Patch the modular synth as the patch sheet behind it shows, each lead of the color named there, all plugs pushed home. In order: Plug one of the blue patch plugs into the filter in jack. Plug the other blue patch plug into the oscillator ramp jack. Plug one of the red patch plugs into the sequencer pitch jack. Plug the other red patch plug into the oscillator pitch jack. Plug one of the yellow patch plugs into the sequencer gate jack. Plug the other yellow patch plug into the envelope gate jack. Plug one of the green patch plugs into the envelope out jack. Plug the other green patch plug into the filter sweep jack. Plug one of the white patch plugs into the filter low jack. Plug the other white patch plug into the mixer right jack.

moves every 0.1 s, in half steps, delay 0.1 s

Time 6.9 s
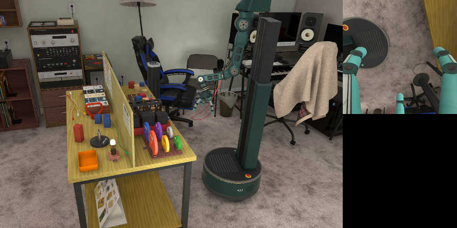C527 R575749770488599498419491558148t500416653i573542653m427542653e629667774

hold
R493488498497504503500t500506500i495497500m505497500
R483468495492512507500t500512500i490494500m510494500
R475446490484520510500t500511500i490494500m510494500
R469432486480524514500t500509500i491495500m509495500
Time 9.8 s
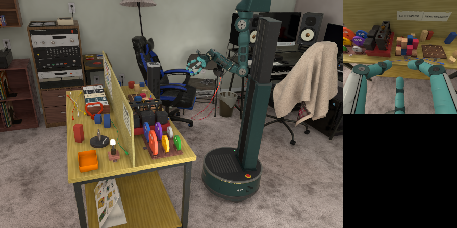C527 R542665755421553469493542590039t500472652i524514652m476514652e645666770

Rt500522490
Rt500525485
Rt500523483
Rt500519483
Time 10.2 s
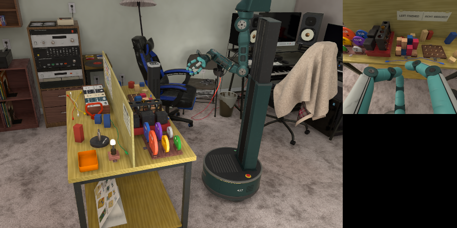C527 R542665755421553469493542590013t500501641i519511652m481511652e645666770

Rt500516484
Rt500513486
Rt500512482
Rt500509488
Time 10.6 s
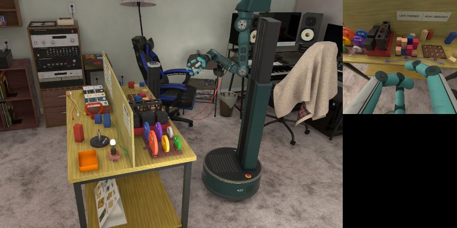C527 R542665755421553469493542590027t500522621i519511652m481511652e645666770

Rt500505492
Rt500501495
hold
R500504500t500500496
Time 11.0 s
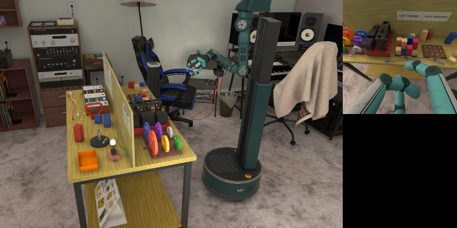C527 R542665755421553469493542590031t500528609i519511652m481511652e645666770

R500514500t500500496e500516500
R500526500t500500496e500530500
R500538500t500500497e498542501
R498546501e500544500
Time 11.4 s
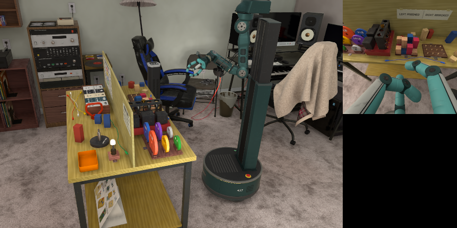C527 R542669755421553469493542590031t500528604i519511652m481511652e645669770

R500556500e504544499
R500552500t500500501e504542499
R500546500e502542499
R500542500t500501502e500542500
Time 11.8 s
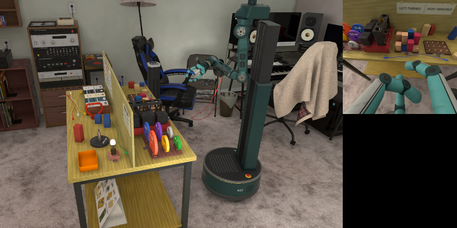C527 R542679756421553469493542590031t500528603i519511652m481511652e645678770

R500540500t500501502e500542500
R500542500t500501502e502542499
R500542500e500542500
R500540500t500500501e500542500
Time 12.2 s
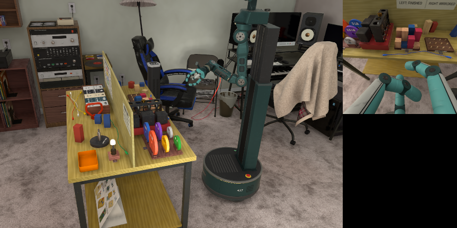C527 R542688756421553469493542590032t500530606i519511652m481511652e645686770

R500542500e500542500
R500540500e500542500
R500542500e502542499
R500540500e500542500
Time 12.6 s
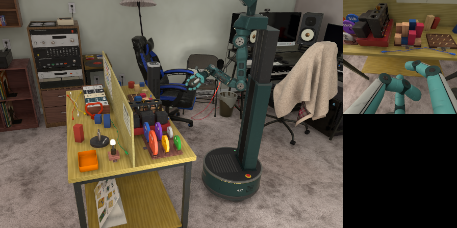C527 R542697756421553469493542590032t500529607i519511652m481511652e645695770

R500542500e500542500
R500540500e500542500
R500540500e500542500
R500540500e500542500
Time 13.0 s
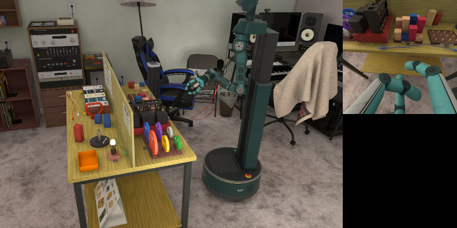C527 R542705756421553469493542590032t500530606i519511652m481511652e645704770

R500542500e500542500
R500542500e500542500
R500540500e500542500
R500534500e498542501
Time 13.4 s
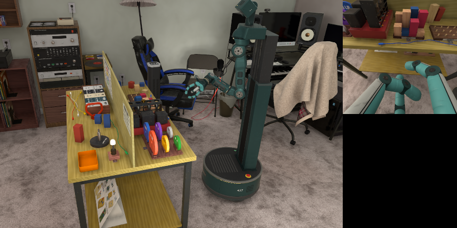C527 R542714756421553469493542590032t500529607i519511652m481511652e645712770

R500524500e496538501
R500512500e496522501
hold
hold
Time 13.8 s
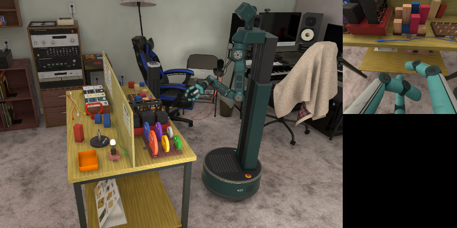C527 R542718756421553469493542590032t500530606i519511652m481511652e645720770

hold
hold
R483508489493496494500
R466514478487492488500
R450518467482488481500
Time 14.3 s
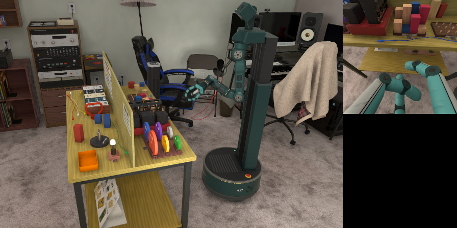C527 R541718755422554467493544590032t500530606i519511652m481511652e643720771

R443520461480486475500
R440520458478484474500
R439520456478484474500
R442520457480484473500
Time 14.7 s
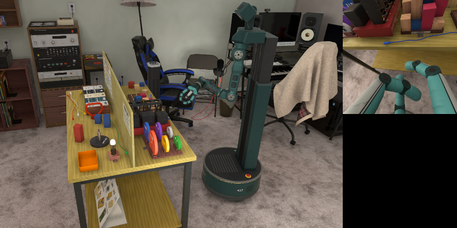C527 R531722747435560453492557582032t500529607i519511652m481511652e628720775

R442520457480484473500
R444518457480486473500
R444518457479486471500
R445516454479488471500
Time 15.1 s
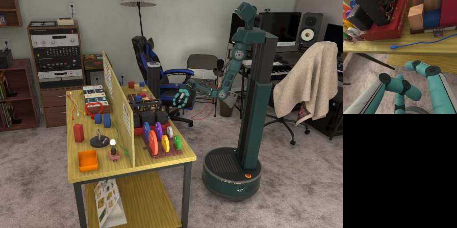C527 R519727737453562437496569572032t500530606i519511652m481511652e609717777

R444514452481488471500
R450512457483490472500
R459510464485490476500
R473510474487492481500
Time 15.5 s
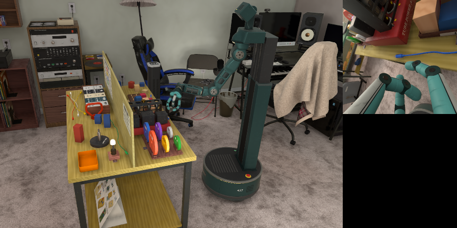C527 R509729727472560425505579561032t500529607i519511652m481511652e591709777

R483506483490494484500
R493504492
R499502498499500496500
hold
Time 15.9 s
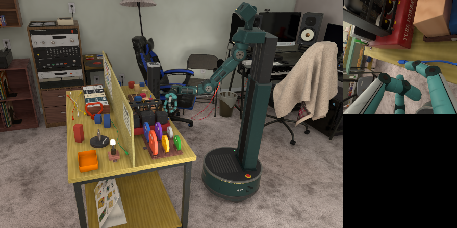C527 R505730723483557420512582556032t500530606i519511652m481511652e582703776

hold
R496508484
R495514468500498500500
R493520462
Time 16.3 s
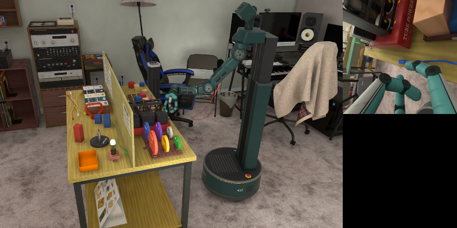C527 R505731722483557420512582556032t500529606i519511652m481511652e582703776

R495520468502498499500
R495524474
R497524480500498500500
R497524486
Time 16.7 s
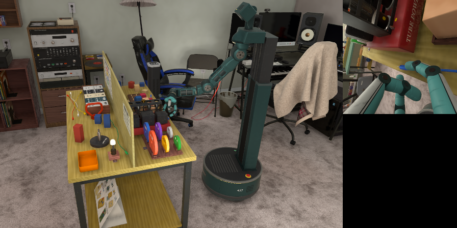C527 R504735715484558420512582557032t500529607i519511652m481511652e579701773

R499522492
R499514498
hold
R502508499502500499500i503502501m499501501
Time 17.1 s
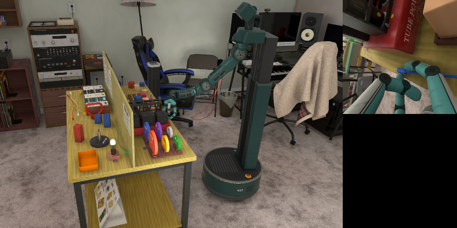C527 R503739713484557419511582556030t500530606i518510652m482510652e576698772

Ri504502502m497501501
Ri505503502m497502501
Ri493496501m507496501
Ri488493495m511494496
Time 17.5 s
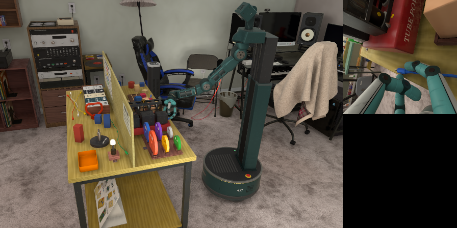C527 R503739713484557419511582556030t500529607i518510652m482510652e576699772

Ri489494495
Ri495498497m503499498
Ri496499499m501500500
Ri496499499m501500500
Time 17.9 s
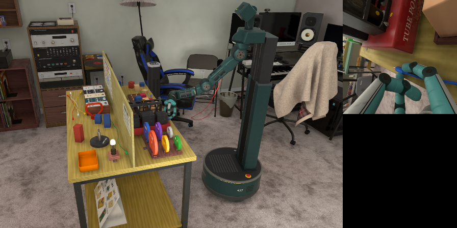C527 R503739713484557420511582556023t500530606i513507651m487507651e576699772

Ri496499499m501500500
Rt500500498i496499499m500501500
Rt500499497i497499499
Ri497499499m499501501
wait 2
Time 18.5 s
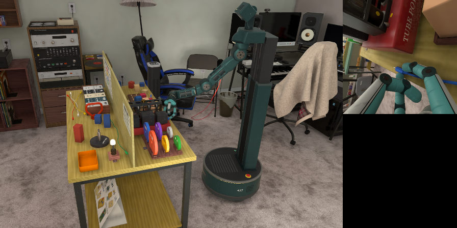C527 R503739713484557420511582556023t500529604i513507652m487508652e576699772

Rt500501501i496497499
Ri491495498m508495499
Rt500501502i487492492m514492492
Rt500500502
Rm512493491
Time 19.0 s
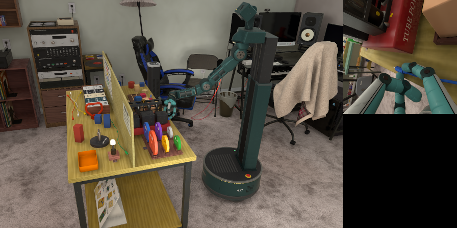C527 R503739713484557420511582556022t500529605i512507653m488507653e576699772

Rm511494493
Rt500500498
Rt500500497m511494494
Rm511494494
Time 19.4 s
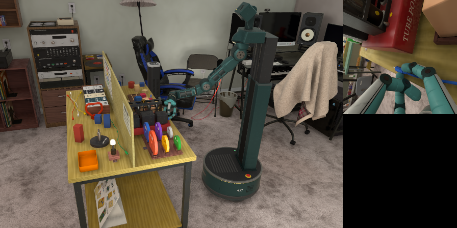C527 R503739713484557420511582556021t500529605i511507651m488507651e576699772

hold
hold
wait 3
R500498500
R500488500e500486500
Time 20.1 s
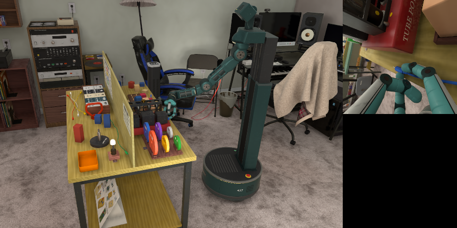C527 R503739713484557420511582556021t500529604i511507651m488507651e576699772

R500474500e500470500
R500460500e498458501
R500452500e502458499
R500444500e506462500
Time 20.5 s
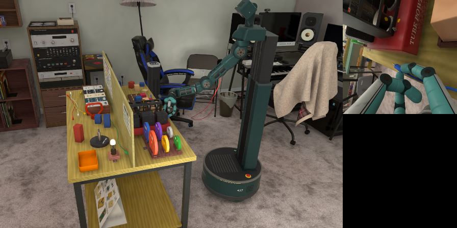C527 R503733713484558420511582556019t500529603i510506651m489506651e576694772

R500450500e504462501
R500456500e502460499
R500458500e500458500
R500458500e500456500
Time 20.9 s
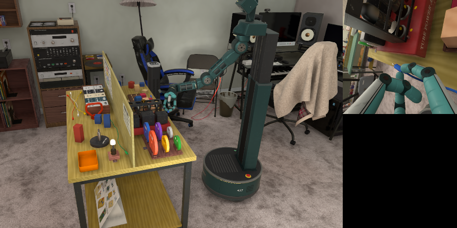C527 R503723713484558420511582557019t500529603i510506651m489506651e577686772

R500458500e500456500
R500456500e500458500
R500456500e500458500
R500456500e500458500
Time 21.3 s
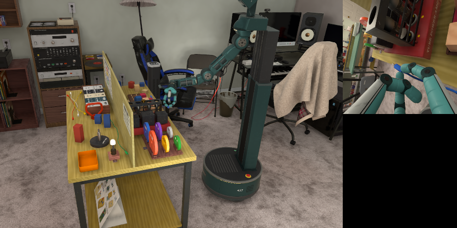C527 R503714713484558420511582557019t500529604i510506651m489506651e577677772

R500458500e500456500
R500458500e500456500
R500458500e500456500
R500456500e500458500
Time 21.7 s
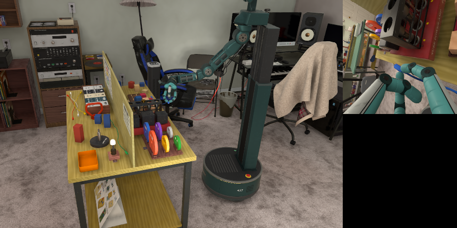C527 R503706713484558420511582557019t500529603i510506651m489506651e577668772

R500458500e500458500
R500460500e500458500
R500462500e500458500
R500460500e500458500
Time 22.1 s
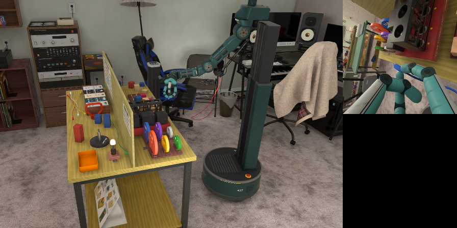C527 R503697713484558420511582557018t500529604i510506651m490506651e577659772

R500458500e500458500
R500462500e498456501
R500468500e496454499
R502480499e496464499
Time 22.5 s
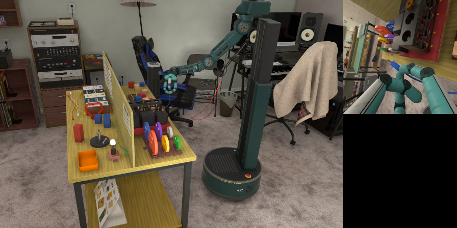C527 R503689713484558420511582557015t500529603i507504649m492505649e577651772

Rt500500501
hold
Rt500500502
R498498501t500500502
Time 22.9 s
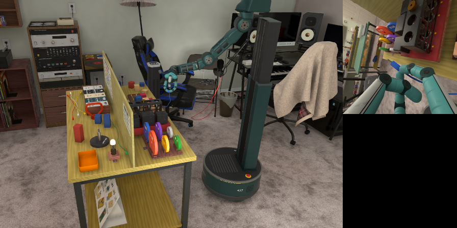C527 R503687713484558420511582556015t500529604i507504649m492505649e576646772

hold
R501494502
R503474508497496503500
R504448516493494505500
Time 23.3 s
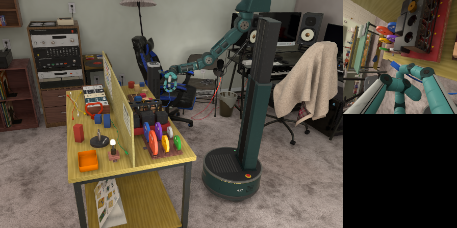C527 R503687713485558420511582556015t500529606i507504649m492505649e576646772

R504422524492492507500
R508408529493490509500
R510400528493490511500
R514400527492492514500
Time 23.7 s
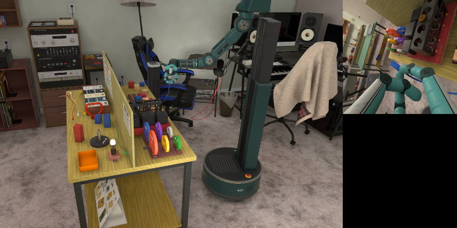C527 R505670718486553416503585553015t500529606i507504649m492505649e578648774

R518400525492492514500
R520398527494492513500
R522398526496492512500
R524400525496492512500
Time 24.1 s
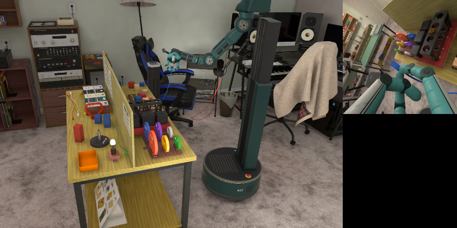C527 R508649724486548413492587549015t500529606i507504649m492505649e580649777

R526400525494492513500
R529402521495492510500
R532410518497494510500
R535422515496496508500
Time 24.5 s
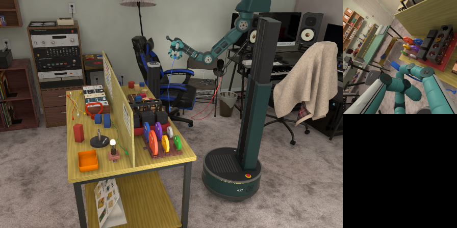C527 R514629728487545411482587546015t500529606i507504649m492505649e578647780

R534436511496496508500
R528452507498496505500
R516474503
hold
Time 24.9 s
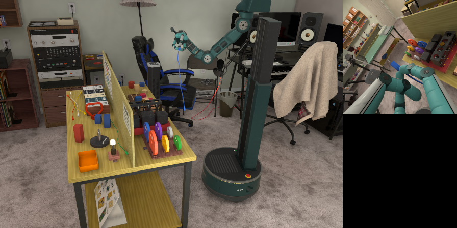C527 R520617731487543411477587545015t500529606i507504649m492505649e577646782

R500500500
R500500500
hold
hold
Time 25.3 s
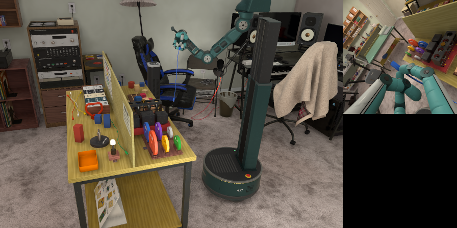C527 R521617731487542410477587544015t500529606i507504649m492505649e577646782

hold
hold
hold
hold
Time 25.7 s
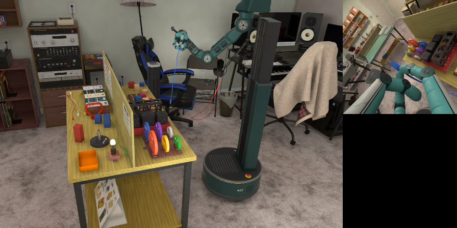C527 R521617731487542410477587544015t500529606i507504649m492505649e577646782

hold
hold
hold
B500500498
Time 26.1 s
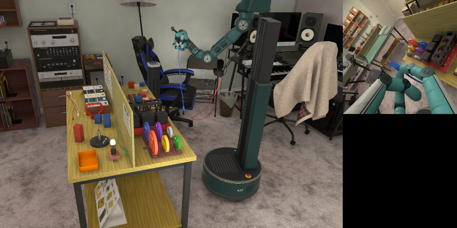C527 R521617731487542410477587544015t500529606i507504649m492505649e577646782

B500500493
B500500484
B500500474
B500500465
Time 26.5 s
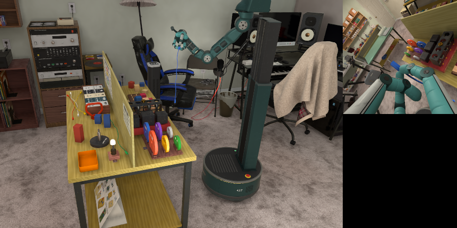C527 R519617734485542411479587545015t500529606i507504649m492505649e577646784

R499500504 B500500457
B500500450
B500500442
B500500436
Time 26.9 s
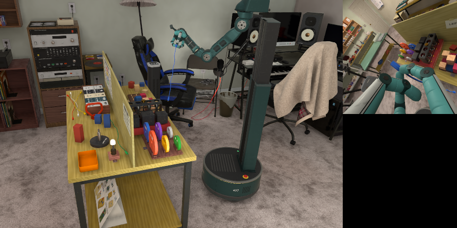C527 R515617752473542413484587547015t500529606i507504649m492505649e579646793

B500500429
R501498502 B500500425
B500500420
B500500417
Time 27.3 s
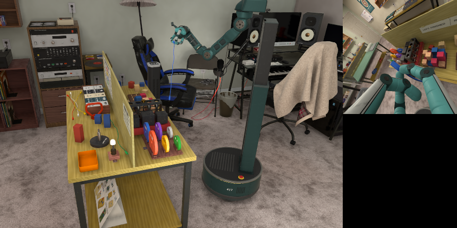C527 R513617781456542421494587549015t500529606i507504649m492505649e583646807

B500500414
B500500413
B500500413
B500500414
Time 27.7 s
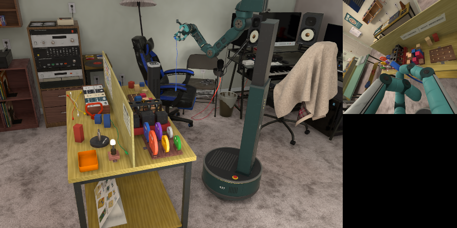C527 R519617815438542434507587549015t500529606i507504649m492505649e593646823

B500500415
B500500417
B500500421
B500500425
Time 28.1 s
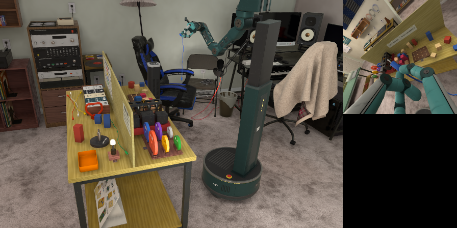C527 R532617846424542450518587546015t500529606i507504649m492505649e606646836

B500500431
B500500437
R499500498 B500500445
B500500452
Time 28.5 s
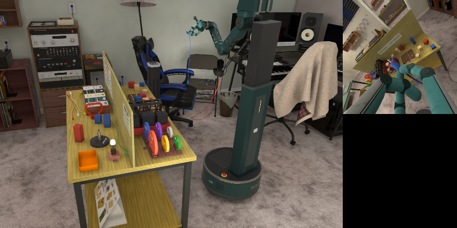C527 R548617868416542466527587542015t500529606i507504649m492505649e619646844

B500500460
B500500468
R497500499 B500500477
B500500487
